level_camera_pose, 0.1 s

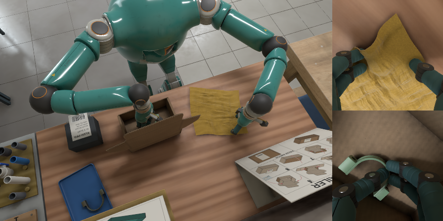R -70 836 260, 6 99 -13, -51 -8 -86, 0, tips 0 -7 144, 12 6 147, -12 7 146. L 324 849 263, 0 100 1, -52 1 -86, 60, tips 0 39 145, 12 -38 146, -12 -38 146. Base. Camera 1646, 1 93 36, 100 -1 0
R482709315506599487449492414000t500500500i500500500m500500500 L581712316500600501448501414060t500500500i500500500m500500500 B500500500

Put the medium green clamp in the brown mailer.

R483711315t500514493i500486493m500489495 L582715316499600500449500414063i500499500m500497502
